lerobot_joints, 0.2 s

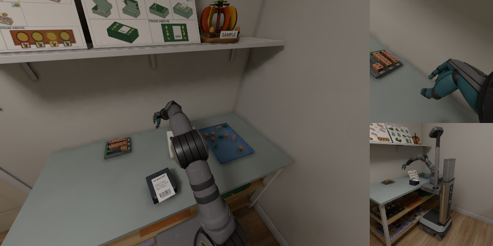R joints -16 35 -25 75 57 41 -35, 652 77 189, 7 34 -94, 99 10 11, 18, tips 12 18 104, 13 61 106, 5 37 62. Torso joints 471. Base. Camera 21 128 676, 74 -28 -61, -36 -93 0
{"j1.pos": -15.6, "j2.pos": 35.0, "j3.pos": -25.0, "j4.pos": 75.1, "j5.pos": 56.6, "j6.pos": 40.5, "j7.pos": -34.7, "grip.pos": 22, "thumb_x.pos": 12.1, "thumb_y.pos": 18.1, "thumb_z.pos": 104.4, "index_x.pos": 12.6, "index_y.pos": 60.7, "index_z.pos": 105.6, "middle_x.pos": 4.8, "middle_y.pos": 36.6, "middle_z.pos": 62.3, "t1.pos": 470.8, "forward.pos": 0.0, "left.pos": 0.0, "turn_left.pos": 0.0}

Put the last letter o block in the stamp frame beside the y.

{"j1.pos": -6.7, "j2.pos": 32.7, "j3.pos": -24.4, "j4.pos": 74.1, "j5.pos": 57.8, "j6.pos": 47.6, "j7.pos": -43.6, "grip.pos": 23, "thumb_x.pos": 12.3, "thumb_y.pos": 18.7, "thumb_z.pos": 104.5, "index_x.pos": 12.5, "index_y.pos": 60.2, "index_z.pos": 105.5, "middle_x.pos": 5.2, "middle_y.pos": 36.8, "middle_z.pos": 62.2, "t1.pos": 470.7, "forward.pos": 0.1, "left.pos": 0.1, "turn_left.pos": 0.0}
